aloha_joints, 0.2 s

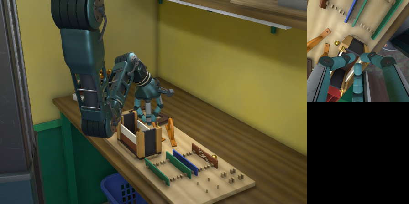R joints -63 7 113 -27 -86 -144, 305 315 181, 5 2 -100, -94 -34 -5, 14, tips 0 -16 152, 13 8 152, -13 8 152. Torso joints 789. Base. Camera 69 -985 813, 18 90 -39, 98 -19 -1
[-1.094, 0.123, 1.964, -0.479, -1.495, -2.509, 0.10, 0.000, -0.016, 0.152, 0.013, 0.008, 0.152, -0.013, 0.008, 0.152, 0.789, 0.000, 0.000, 0.000]

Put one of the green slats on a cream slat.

[-1.017, -0.012, 2.063, -0.439, -1.436, -2.555, 0.11, 0.000, -0.016, 0.152, 0.014, 0.008, 0.152, -0.015, 0.008, 0.153, 0.789, 0.000, 0.000, 0.000]
